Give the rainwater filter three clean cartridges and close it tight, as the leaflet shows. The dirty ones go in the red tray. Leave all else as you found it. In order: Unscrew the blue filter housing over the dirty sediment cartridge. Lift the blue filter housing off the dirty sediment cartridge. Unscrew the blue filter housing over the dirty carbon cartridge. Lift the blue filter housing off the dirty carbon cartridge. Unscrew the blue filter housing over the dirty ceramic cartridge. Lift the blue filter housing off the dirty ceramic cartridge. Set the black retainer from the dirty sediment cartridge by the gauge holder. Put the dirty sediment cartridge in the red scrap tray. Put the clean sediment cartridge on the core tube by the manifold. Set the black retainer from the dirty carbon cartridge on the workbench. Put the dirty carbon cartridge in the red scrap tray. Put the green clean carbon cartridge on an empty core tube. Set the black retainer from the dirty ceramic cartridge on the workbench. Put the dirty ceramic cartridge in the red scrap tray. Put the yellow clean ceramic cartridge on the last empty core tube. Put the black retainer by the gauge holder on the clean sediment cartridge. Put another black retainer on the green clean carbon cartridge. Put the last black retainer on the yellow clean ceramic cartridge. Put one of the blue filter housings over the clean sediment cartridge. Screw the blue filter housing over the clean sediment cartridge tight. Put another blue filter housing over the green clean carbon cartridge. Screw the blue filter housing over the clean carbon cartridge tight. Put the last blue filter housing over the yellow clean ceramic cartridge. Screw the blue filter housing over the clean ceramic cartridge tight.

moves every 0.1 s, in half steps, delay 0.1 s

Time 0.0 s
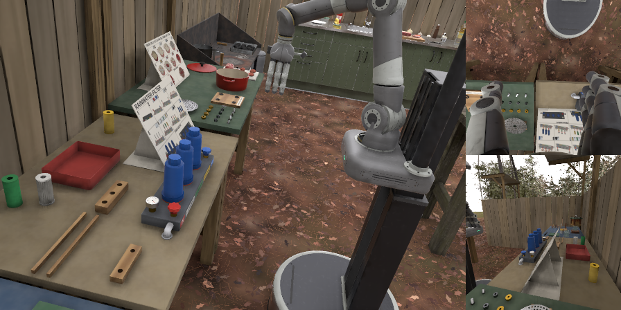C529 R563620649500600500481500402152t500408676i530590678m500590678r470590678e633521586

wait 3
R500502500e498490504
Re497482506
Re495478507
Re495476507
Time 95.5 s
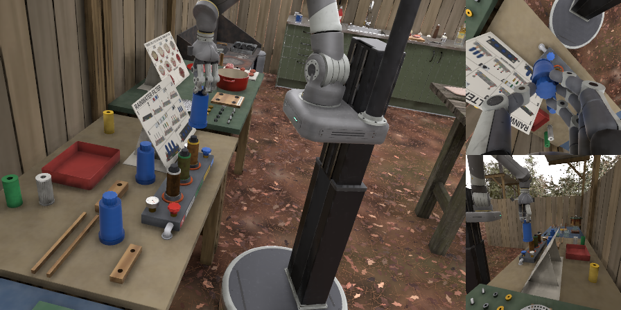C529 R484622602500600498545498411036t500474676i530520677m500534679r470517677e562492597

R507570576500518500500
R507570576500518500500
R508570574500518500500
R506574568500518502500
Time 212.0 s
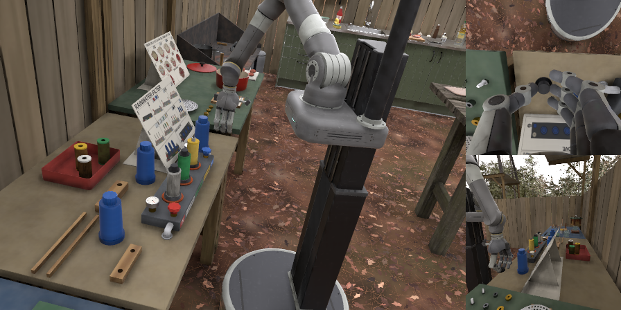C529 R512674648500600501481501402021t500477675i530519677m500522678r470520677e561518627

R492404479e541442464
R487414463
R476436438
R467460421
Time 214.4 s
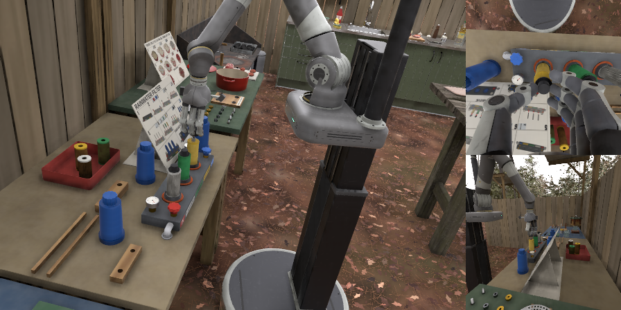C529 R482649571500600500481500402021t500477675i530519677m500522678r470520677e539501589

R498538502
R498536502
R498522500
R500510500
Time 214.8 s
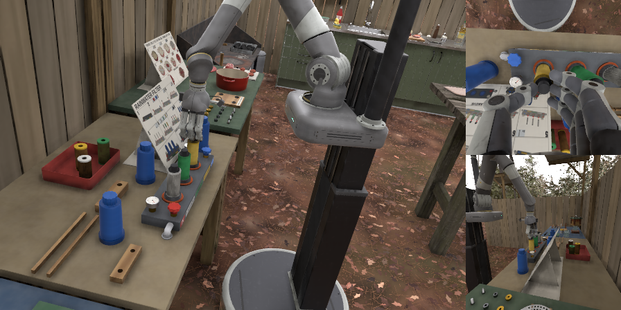C529 R482656571500600500481500402021t500477675i530519677m500522678r470520677e534505590

hold
hold
Rt500502500
Rt500501500m500499500
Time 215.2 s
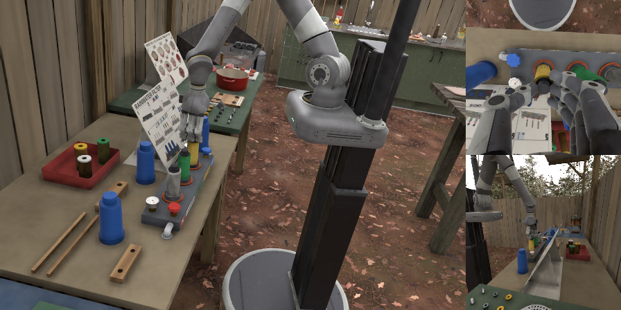C529 R482657571500600500481500402021t500477675i530519677m500522678r470520677e534505590

Rt500499500i500501500m500501500r500501500
R500494500t500498500i500503500m500502500r500503500
R500470500t500496500i500504500m500504500r500504500
R500442496500498500500t500495500i500505500m500505500r500505500
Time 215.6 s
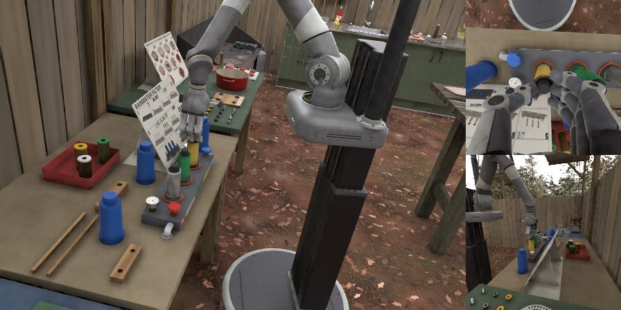C529 R482654571500600500481500402025t500476675i530521677m500524678r470522677e536504590

R492426479500492500500t500488500i500513501m500512500r500513501
R480428460500484500500t500483500i500518501m500516500r500518501
R466458435500482498500t500485500i500516501
R456490415500482498500
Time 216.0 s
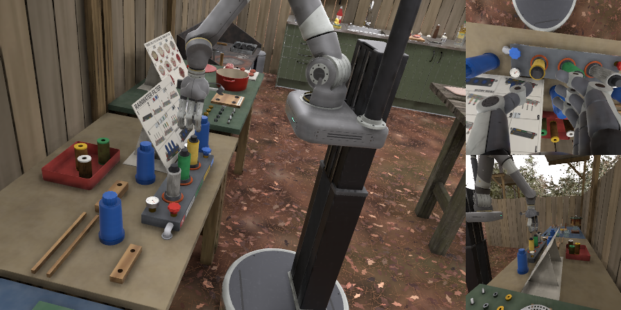C529 R478640563500600500491500400054t500461676i530537678m500539678r470537678e541498585

R454508408500480500500t500495500
R454510408500480500500
R456510409498480500500r500501500
R456510411498480500500e448536474
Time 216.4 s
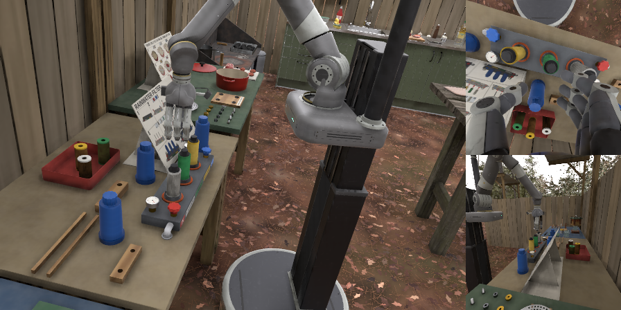C529 R467642542500600500506500400061t500457676i530541678m500542678r470541678e529504579

R456512409500482500500e447538470
R456512409500482502500
R456510409500480502500
R456510411498480502500
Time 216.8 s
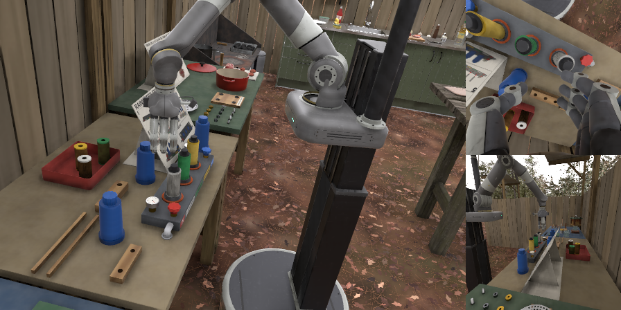C529 R457644522500600501521501402061t500457676i530541678m500542678r470541678e517513570

R454510412498482502500
R454510412500482500500
R456510409500480500500
R456512409498480502500
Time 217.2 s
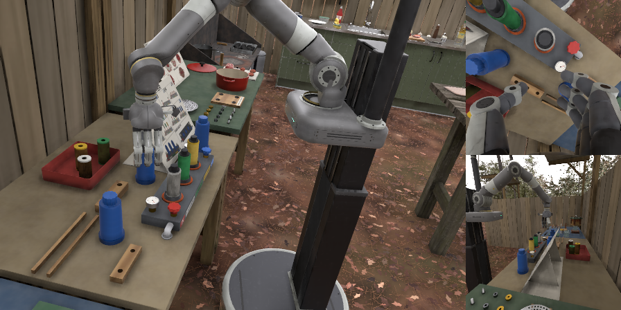C529 R447647502501600500535500406061t500457676i530541678m500542678r470541678e508524558

R456510409498480502500
R456510411500482502500
R456510411500482502500
R458510415500482502500
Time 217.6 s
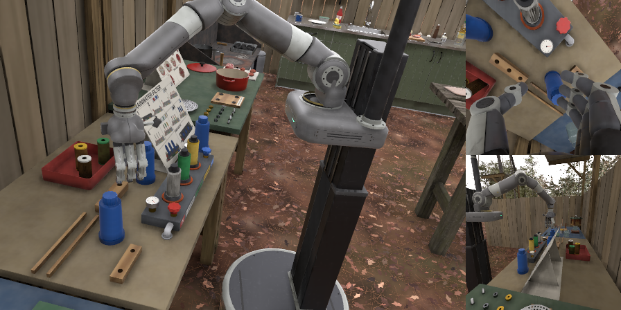C529 R436649479501600500550500414061t500457676i530541678m500542678r470541678e502537542

R466508431498486502500
R476506450498490502500
R486502475
R495500492500498502500
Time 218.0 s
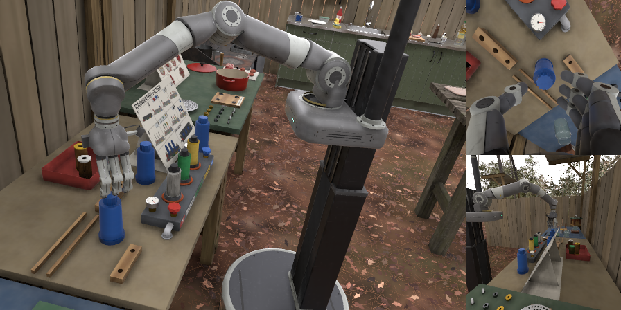C529 R432650470501600500556500417061t500457676i530541678m500542678r470541678e500546532

hold
hold
R498524502t500502500i500498500m500497500r500497500
R498546504t500503500m500498500r500498500
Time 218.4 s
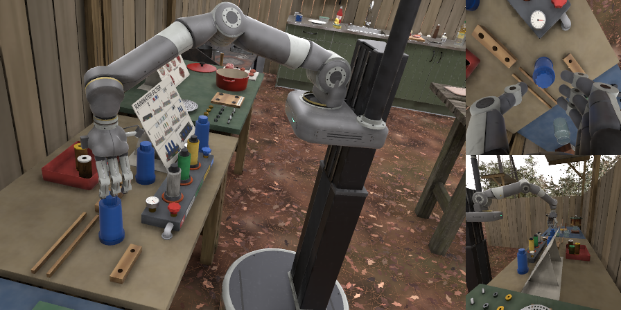C529 R432652470500600500556500417061t500457676i530541678m500541678r470541678e500547531

R498550502t500502500m500497500r500498500e491530507
R500540500t500503500i500498500r500499500
R502524502t500501500i500499500
hold
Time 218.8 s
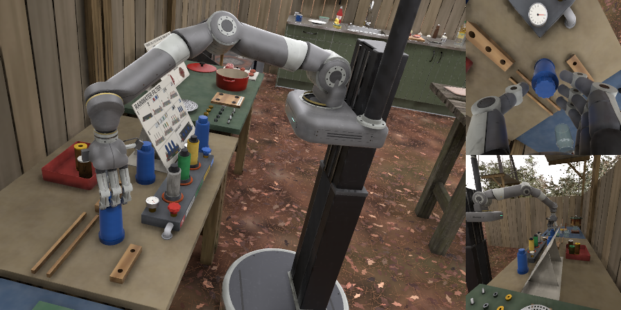C529 R431661470500600500556500417056t500459676i530539678m500539678r470539678e498553532

hold
hold
Rt500504500i500495500m500495500r500496500
Rt500512500i500488500m500487500r500488500
Ri500488500r500488500
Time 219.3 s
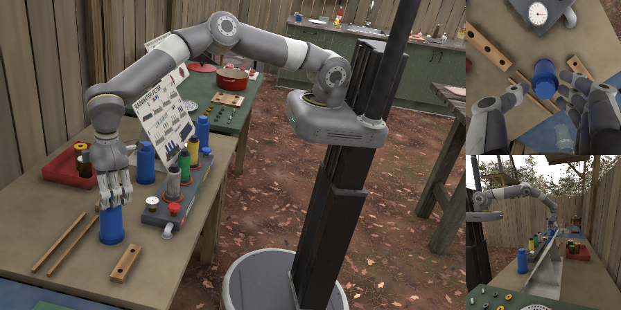C529 R432661470500600500556500417049t500462676i530535678m500535678r470536678e498553532

Rt500512500i500487500m500487500r500488500
R500500500t500501500i500499500m500499500r500500499
Rt500502499i500501499m500497498r500501499
Rt500505497i500501498m500495497r500501499
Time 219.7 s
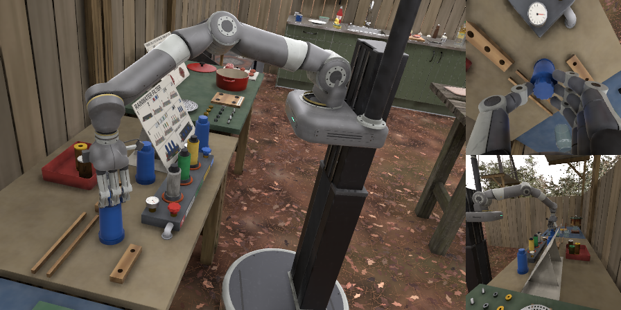C529 R432661470500600500556500417038t500469676i530526678m500530679r470527678e498553532

Rt500508497i500498498m500493497r500498499
R500494500i500498499m500494498
R500466500498498500500t500508498i500497500m500491498r500497500
R505434506498494500500
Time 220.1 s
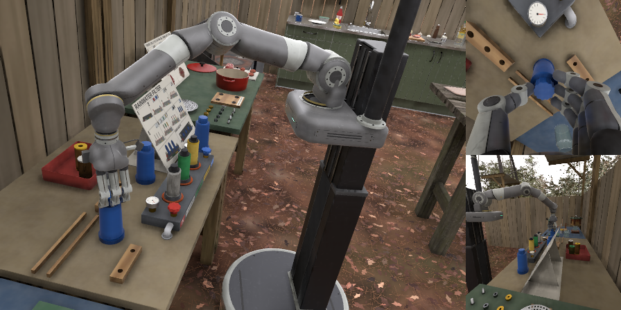C529 R432660470500600500556500417037t500470675i530525677m500531678r470527677e498551532

R518414523500486500500
R533412537500478500500m500490498r500498500
R542416548500476500500i500499500m500489498
R549422556502476500500
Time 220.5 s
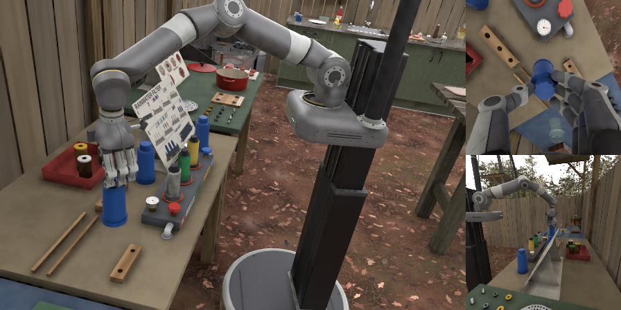C529 R436642476499600499566500425036t500471675i530523677m500531678r470524677e503533542

R553426560502476498500
R553430560500476498500
R554430564500476498500e548434564
R556432563502476498500e551440560
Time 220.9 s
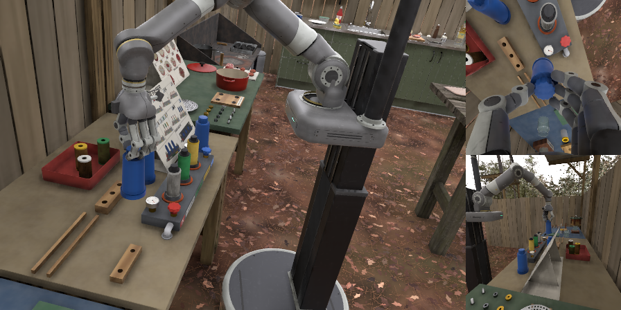C529 R448626489498600499579501439036t500471675i530523677m500531679r470524677e514516557

R558434563502474496500
R558440565502474496500
R560456569500476498500
R560476569500478498500
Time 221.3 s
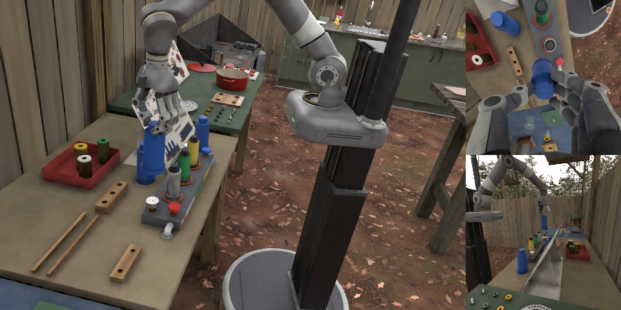C529 R461612503499600500589501455036t500471675i530523677m500531679r470524677e529502568

R549502558502482498500
R536522539502486498500
R518520519500492498500
hold
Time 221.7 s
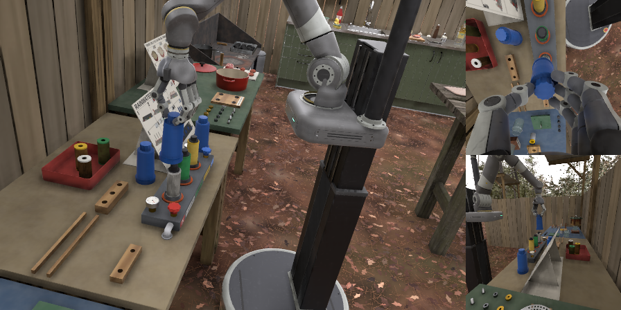C529 R471614514499600500594501467036t500471675i530523677m500531679r470524677e536498574

hold
R500500500
hold
hold
